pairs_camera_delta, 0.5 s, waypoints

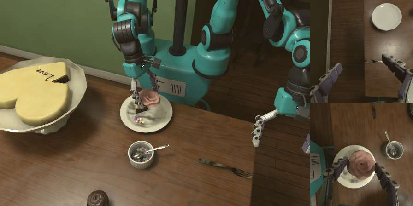R -24 -21 910, 26 78 57, -61 59 -52, 82. L 332 119 656, -5 89 46, -99 -11 10, 116. Camera 806, 0 -65 -76

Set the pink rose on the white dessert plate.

R: position x=+23 y=+50 z=+64 rotation rx=+0.6 ry=-1.4 rz=-2.3 grip=-2 | L: position x=+0 y=+0 z=+0
